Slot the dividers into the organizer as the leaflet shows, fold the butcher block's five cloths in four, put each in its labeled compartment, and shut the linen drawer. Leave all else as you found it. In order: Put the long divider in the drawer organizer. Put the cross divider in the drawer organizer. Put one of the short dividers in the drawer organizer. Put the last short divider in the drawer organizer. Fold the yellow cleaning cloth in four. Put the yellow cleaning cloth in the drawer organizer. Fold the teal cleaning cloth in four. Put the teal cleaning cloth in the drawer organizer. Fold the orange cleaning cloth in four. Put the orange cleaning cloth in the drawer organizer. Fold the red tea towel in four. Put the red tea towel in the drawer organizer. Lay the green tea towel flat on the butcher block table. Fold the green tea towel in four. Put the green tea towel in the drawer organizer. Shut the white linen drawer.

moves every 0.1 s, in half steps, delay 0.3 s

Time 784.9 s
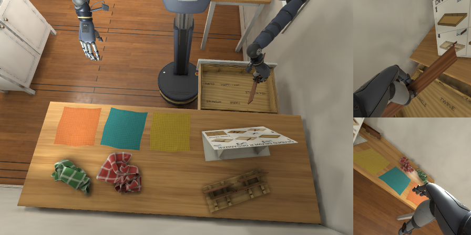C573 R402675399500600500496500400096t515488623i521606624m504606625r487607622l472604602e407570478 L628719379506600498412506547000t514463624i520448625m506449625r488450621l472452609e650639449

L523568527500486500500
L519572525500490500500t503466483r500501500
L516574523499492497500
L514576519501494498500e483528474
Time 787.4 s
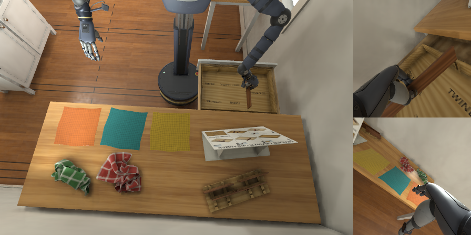C573 R402675399500600500496500400096t515488623i521606624m504606625r487607622l472604602e408571478 L640770393507600500402507521000t514463624i520448625m506449625r487451622l473452609e640660438

L500500500
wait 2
L500502500502502501500
L500504500
L499506502
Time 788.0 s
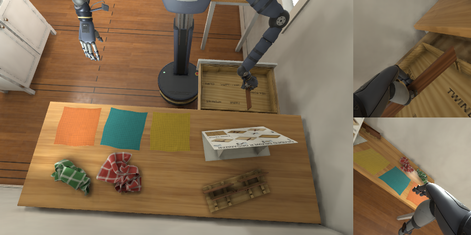C573 R402675399500600500496500400096t515488623i521606624m504606625r487607622l472604602e408571478 L640772392507600501402506518000t514463624i520448625m506449625r487451622l473452609e639662437

L499508502e494502494
L500510500e493502493
L501512498t505466483i499520490m499510495r501503499l500501499e493506496
L499512502e495508497
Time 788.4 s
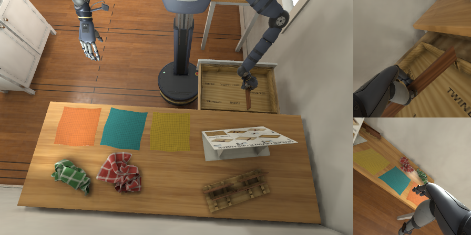C573 R402675399500600500496500400096t515488623i521606624m504606625r487607622l472604602e408571478 L640773393506600502402506519000t514463624i520448625m506449625r487451622l473452609e638663437

L500510500e495506497
L499510497i498519491m501506497
L499512497i497518491m502505498
L499512497
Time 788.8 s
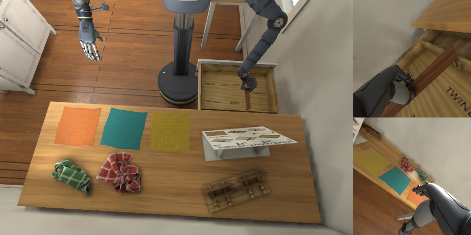C573 R402676399500600500496500400096t515488623i521606624m504606625r487607622l472604602e408571478 L640776393506600502402506519000t516463624i522448625m503450625r488451622l472453608e637664436

L499510497t503467483i498520490m501507496r500504498
Li497519490m501508495
hold
hold
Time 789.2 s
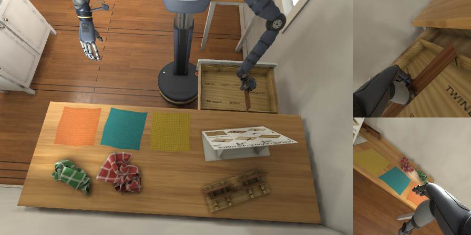C573 R402675399500600500496500400096t515488623i521606624m504606625r487607622l472604602e408570478 L640778393506600501402506519000t516463624i522448626m504449626r488451622l472452608e636665435

hold
L499498497502500501500
L498494496504500501500
L498492496506500499500m500509495r501505498l502501500
L499492497506500499500
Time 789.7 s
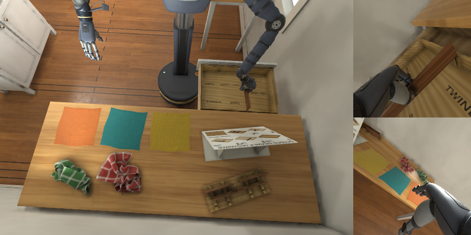C573 R402675399500600500496500400096t515488623i521606624m504606625r487607622l472604602e407571478 L640779393506600501402506519000t516463624i522448625m504449625r487451622l472452608e636666435

L499494497506500499500
L498492499504500501500t502467483m502506497r502505498
L498492499504500501500
L498492499507500500500
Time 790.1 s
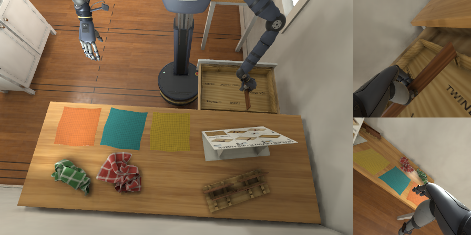C573 R402675399500600500496500400096t515488623i521606624m504606625r487607622l472604602e407571478 L640777393506600504402505520000t516463624i521448625m503449625r487451622l473452609e636665435

L500494500m501508495
L500494500504498501500
L500496500
L500496500503500499500
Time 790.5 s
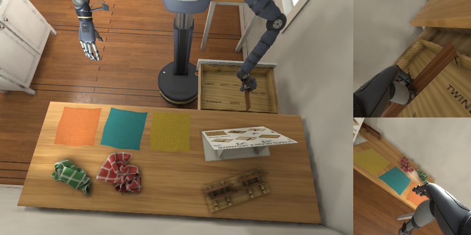C573 R402675399500600500496500400096t515488623i521606624m504606625r487607622l472604602e407570478 L640776393506599509402505520000t516463624i522448625m504449625r488451622l473452609e636664434

hold
hold
hold
hold
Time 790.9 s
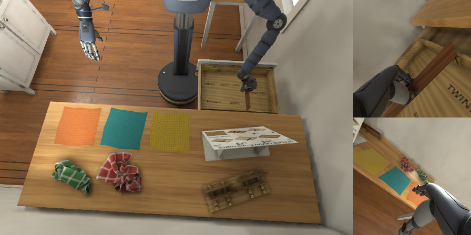C573 R402675399500600500496500400096t515488623i521606624m504606625r487607622l472604602e408570478 L640775393506599510402504520000t516463624i522448625m504449625r488451622l473452609e636664434

L501498503502498501500m500509496r501506497l499500500
L502498504501498503500
L502498504502498504500
Lt501467483m501507496l500501500
L501502503
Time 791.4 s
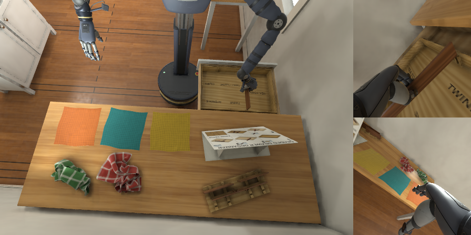C573 R402675399500600500496500400096t515488623i521606624m504606625r487607622l472604602e408570478 L640775393506599511402504520000t516463624i522448625m504449625r488451622l473452609e636664434

L501506503503500499500
L499508502504500501500
L499510502
L499510502503498499500
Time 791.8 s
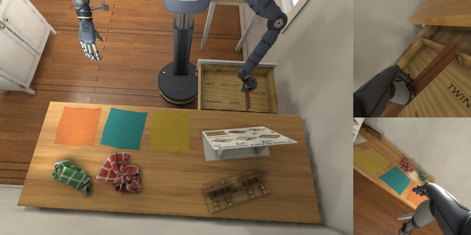C573 R402675399500600500496500400096t515488623i521606624m504606625r487607622l472604602e407570478 L640775393504599512402502519000t516463624i522448625m503449625r487452622l472453609e636663435

hold
hold
L501500503502500501500
Lt500467483i498519491r501506497l501500499
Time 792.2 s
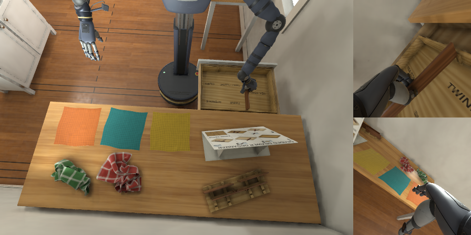C573 R402675399500600500496500400096t515488623i521606624m504606625r487607622l472604602e407570478 L640777393505599514402502519000t516463624i522448625m503449625r487452622l472453609e635665433

hold
hold
L501502503
L501508503499498502500i499520490m501508496r502507496
L501512503
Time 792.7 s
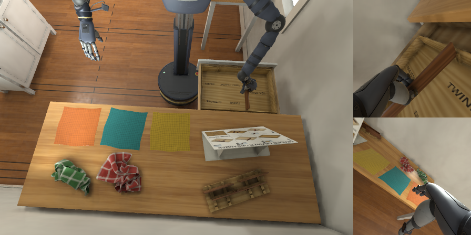C573 R402675399500600500496500400096t515488623i521606624m504606625r487607622l472604602e407570478 L640777393504599514402501519000t515463624i520448625m503449625r487452622l473452608e635665433

L501514503498500503500
L501516503
L501518503
L501518503499498502500r501505497l499500500
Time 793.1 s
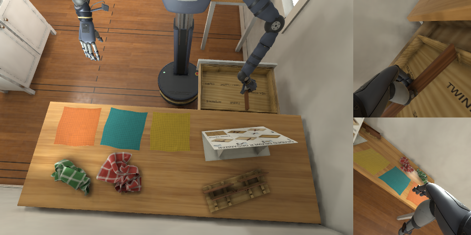C573 R402675399500600500496500400096t515488623i521606624m504606625r487607622l472604602e407570478 L640779393503599514402500519000t515463624i521448625m503449625r487452622l473452608e634666433

L501520503e488510492
L499522502
L499522502
L499530502i498519491l501500500
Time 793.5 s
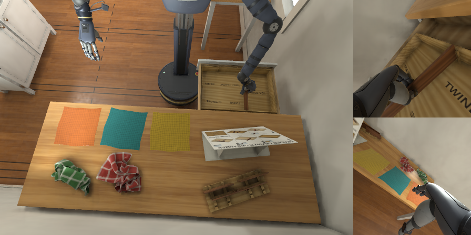C573 R401675399500600500496500400096t515488623i521606624m504606625r487607622l472604602e407570478 L640782393502599513402499519000t515463624i521448625m503450625r487452621l472452608e633668433

L501536503t505465482m502509494r501504498
L501538503
L501536503
L501530503
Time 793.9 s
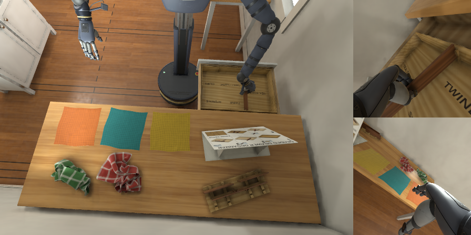C573 R401676400500600500496500400096t515488623i521606624m504606625r487607622l472604602e407570478 L640784392502599512402500519000t514463623i521448625m503449625r487451621l472452608e631669432

L501526503
L501524503
hold
hold
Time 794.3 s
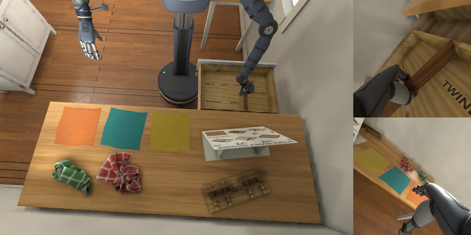C573 R401676400500600500496500400096t515488623i521606624m504606625r487607622l472604602e407570478 L640787393502599512402500519000t516463624i520448625m506450624r487452621l473452608e629672432

hold
Lt503473488i499515493m499507497r501503499
Lt501490497i500505498m500502499r500501500
Lt500501500i501499500m500499500r500499500l500499500
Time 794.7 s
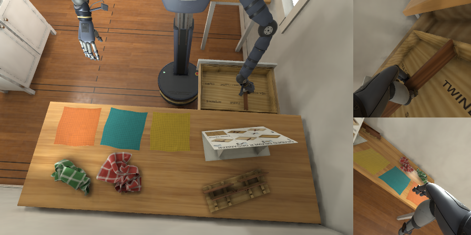C573 R401676400500600500496500400096t515488623i521606624m504606625r487607622l472604602e407570478 L640788393502599512402499519000t516463624i520448625m506450624r487452621l473452608e629672432

L501514503500500500500t500502500i503498500m501498500r500498500l500498500
Lt499503500i501497500m501497500r500496500l499496500
Lt500503500i500496500m501496500r500495500l499495500
Lt499511500i500486500m500487501r500484501l499481501
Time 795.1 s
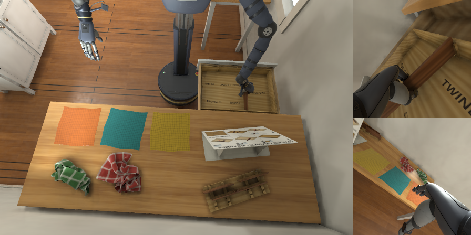C573 R401676399500600500496500400096t515488623i521606624m504606625r487607622l472604602e407571478 L640790393501599513402499519003t516465624i520447625m505448624r487451621l473452608e629673432

L498500499t499511500m499490500r500486500
Lt499506500i501489500m499490501l500488501
Lm498493500r500493500l501493500
Lm499495501
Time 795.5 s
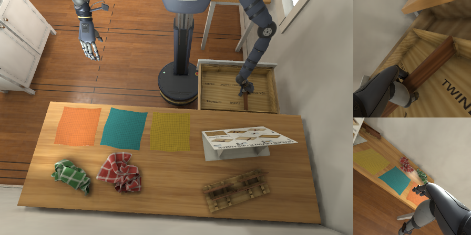C573 R401675399500600500496500400096t515488623i521606624m504606625r487607622l472604602e408570478 L640790393502599512402499519019t515473624i520438625m506440625r487440622l471439609e628674432

Lr500497500
L499498502
L499486502497500501500
L501472503494498501500
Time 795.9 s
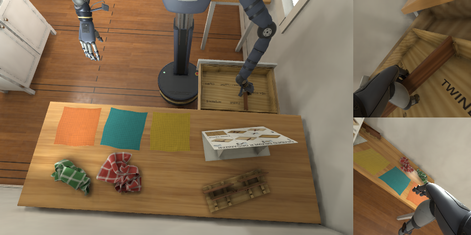C573 R402675399500600500496500400096t515488623i521606624m504606625r487607622l472604602e408570478 L640790393502599512402499519030t515476624i521431625m504431625r487431622l473429609e628674432

L502458504492496502500
L503448507490494501500
L502440511489494502500e540454520
L500442517489494502500
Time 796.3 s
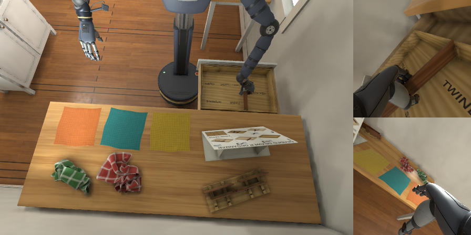C573 R402675399500600500496500400096t515488623i521606624m504606625r487607622l472604602e407570478 L640785393501600509402499518030t515476624i521431625m504431625r487430622l473429609e633670434

L500454529492494502500
L503470543494494501500
L504484555497496501500
L504492565500496500500
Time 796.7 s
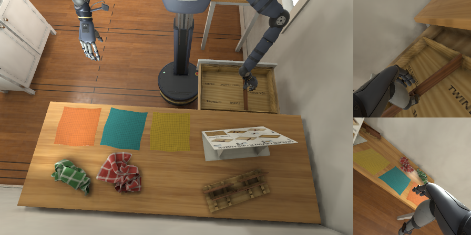C573 R402675399500600500496500400096t515488623i521606624m504606625r487607622l472604602e407570478 L640774396500600502401500514030t515476624i521431625m504431625r487430622l473429609e639662438

L502496569
L504496570500496500500
L504496570500496500500e515484527
L502496569502496501500
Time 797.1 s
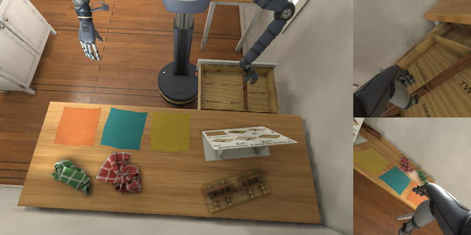C573 R402675399500600500496500400096t515488623i521606624m504606625r487607622l472604602e407570478 L641770410500600500401500510030t515476624i521431625m504431625r487430622l473429609e646657447

L500496560
L502496554500496500500
L503496538
L502498526
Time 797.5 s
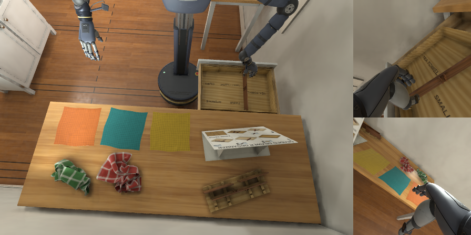C573 R402675399500600500496500400096t515488623i521606624m504606625r487607622l472604602e407570478 L642769422500600500400500508030t515476624i521431625m504431625r487430622l473429609e648655452

L502500518
L502500516e504500515
L501500510
hold
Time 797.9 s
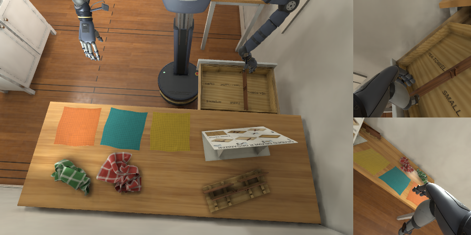C573 R402675399500600500496500400096t515488623i521606624m504606625r487607622l472604602e407570478 L642769430500600500400500506030t515476624i521431625m504431625r487430622l473429609e650653456

hold
hold
L500504500t500496500i500503500m500504500r500504500l500504500
L500510500t500495500i500504500m500505500r500505500l500505500
L499512502m500505500r500505500l500505500
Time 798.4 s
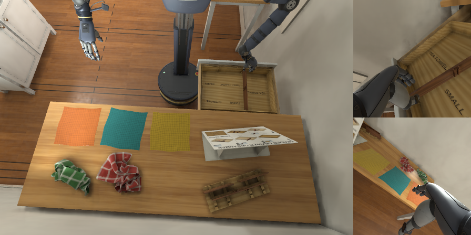C573 R402675399500600500496500400096t515488623i521606624m504606625r487607622l472604602e407570478 L642769432500600500400500506030t515476624i521431625m504431625r487430622l473429609e651653458

L500512500t500496500i500504500m500505500r500505500l500505500
L500512500500498500500t500496500i500504500m500505500r500505500l500505500
L500512500i500504500m500505500r500505500l500505500
Lt500497500i500504500m500505500r500505500l500505500
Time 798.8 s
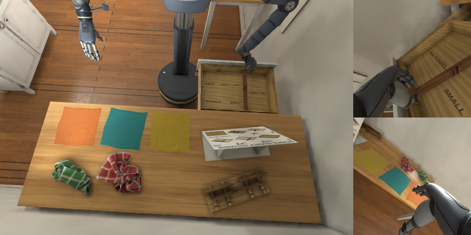C573 R402675399500600500496500400096t515488623i521606624m504606625r487607622l472604602e407570478 L642770432500600500400500506022t515472624i521434625m504435625r487435622l473433609e650655457

Lt500496500i500504500m500505500r500505500l500505500
Lt500496500i500504500m500505500r500505500l500506500
L500500500t500496500i500504500m500506500r500505500l500506500
Lt500496500i500504500m500505500r500505500
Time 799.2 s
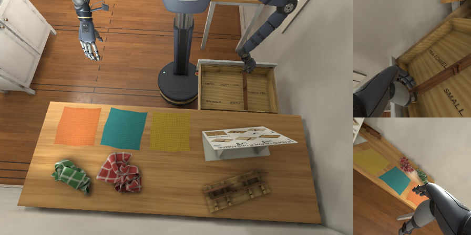C573 R402675399500600500496500400096t515488623i521606624m504606625r487607622l472604602e407570478 L642773432500600500400500506012t515468624i521439625m504442626r487442622l472440609e649656456

Lt500501500i500505500m500501499
Li500505500r500501500
Lt500498500m500502499r500502499l500501500
Lt501484495i500505497m500506498r501503499l500503500
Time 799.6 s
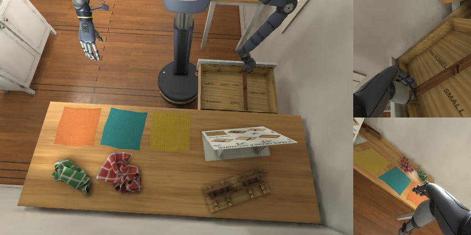C573 R402675399500600500496500400096t515488623i521606624m504606625r487607622l472604602e407570478 L642773432500600500400500506005t515465625i521444625m504446626r487446622l472446609e649656456

L497504501t503470488i499512494m500509497r501505498
L497508501t505462480i498517490m500511494r501506497
L500512500t505464481m501512494
L500516500i497517491l500501500
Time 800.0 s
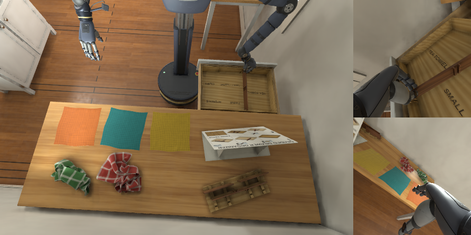C573 R402675399500600500496500400096t515488623i521606624m504606625r487607622l472604602e407570478 L642773432500600500400500506002t515464625i521447626m504447626r487447622l472448609e649656456

L498522499
L498528499i494516493r501505498
L498532499
L498534499i495517492l501502499
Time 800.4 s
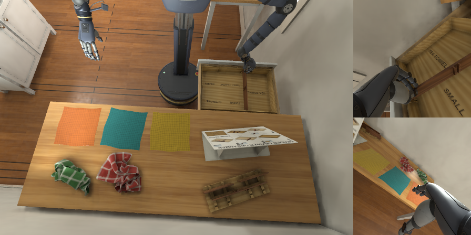C573 R401676399500600500496500400096t515488623i521606624m504606625r487607622l472604602e407570478 L642773432500600500400500506000t516462624i526448624m505447625r487447622l472450609e649657456

L501530498
L501514498e497514505
L499508497
L499508497
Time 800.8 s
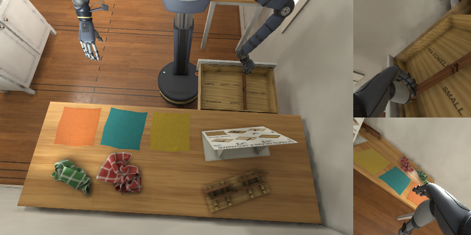C573 R402676399500600500496500400096t515488623i521606624m504606625r487607622l472604602e407571478 L642778432500600500400500506000t515462624i524447625m505447626r487447622l472450609e647660454

L499510497
L501510496
hold
L499500497
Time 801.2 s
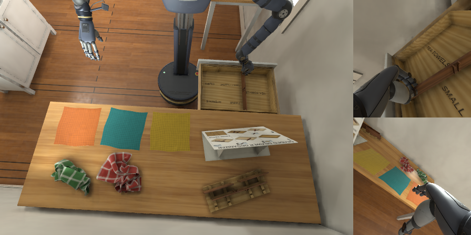C573 R401675399500600500496500400096t515488623i521606624m504606625r487607622l472604602e408570478 L642781432500600500400500506000t515462624i525448625m505447626r487447622l473452609e647663455

hold
hold
L499502497
L499506497
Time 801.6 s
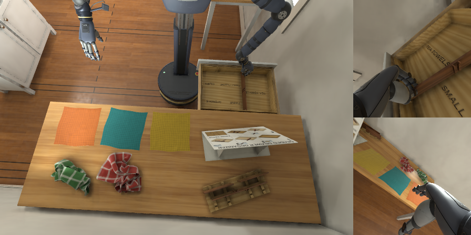C573 R402675399500600500496500400096t515488623i521606624m504606625r487607622l472604602e408571478 L642782432500600500400500506000t515462624i525448625m505447626r487447622l473452609e646664454

L499510497
L499510497
L499508497
L499512497
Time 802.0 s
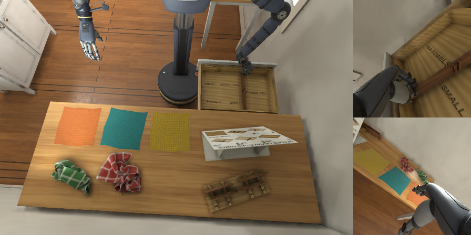C573 R402675399500600500496500400096t515488623i521606624m504606625r487607622l472604602e408570478 L642783432500600500400500506000t515462624i525448625m506447626r487447622l473452609e646664454

hold
hold
L499504497t504472487i495514493m499509495r501505498
L499498497t501490497i498504499m500503499r500502499
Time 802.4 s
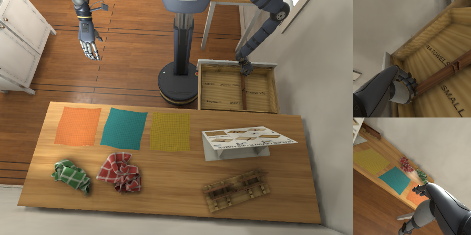C573 R401675399500600500496500400096t515488623i521606624m504606625r487607622l472604602e407570478 L642784432500600500400500505000t515462624i525448625m505447626r487447622l473452609e645665454

L499496497t500501500i501500500m500499500r500499500l500499500
Lt501502500i502498500m501498500r500498500l500498500
L498498499t501503499i502497499m501497499r500497500l500496500
Lt500503499i501496499m501496499r500496500l499495500
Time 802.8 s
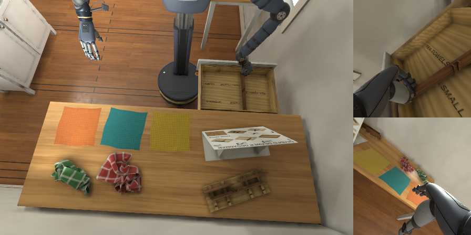C573 R402676399500600500496500400096t515488623i521606624m504606625r487607622l472604602e407571478 L642784432500600500400500506001t515462624i523447625m504447626r487447622l473452609e646665454

Lt500511500i500487500m500487499r501489499l499484501
Li498486501m499487500r501491499l499481501
Li498490501r501491499
Li497496500m499496500r500494500l500492500
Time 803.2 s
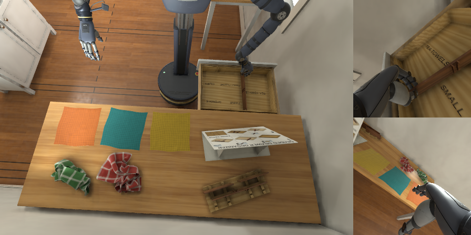C573 R402675399500600500496500400096t515488623i521606624m504606625r487607622l472604602e408570478 L642783432500600500400500506009t515467623i526443624m506442625r487442622l473447608e646665454

Li497500500m499499500
L502500501i498500500
hold
hold
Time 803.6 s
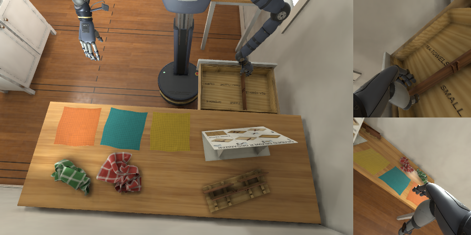C573 R402675399500600500496500400096t515488623i521606624m504606625r487607622l472604602e408570478 L642783432500600500400500506030t515475624i523431625m505431625r488432621l472430609e646665454

hold
L500486500
L499470497
L498456496
L498444496
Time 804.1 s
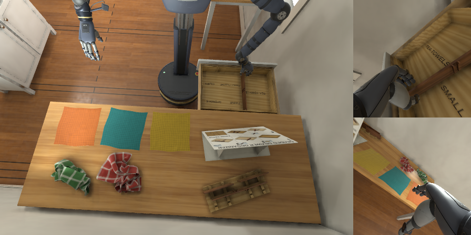C573 R402675399500600500496500400096t515488623i521606624m504606625r487607622l472604602e408571478 L642783432500600500400500506031t515476624i521431625m504430625r488430621l472429610e646665454

L496432492500504500500
L494422484500506500500
L490418476500510500500
L484418470500514500500
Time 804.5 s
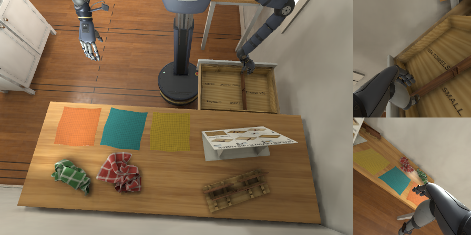C573 R402675399500600500496500400096t515488623i521606624m504606625r487607622l472604602e408571478 L642774431500600500400500506031t515476624i521431625m504430625r488430621l472429610e649658457

L478420461500518500500
L475424454502522501500
L471428447500528500500
L470430441500530500500
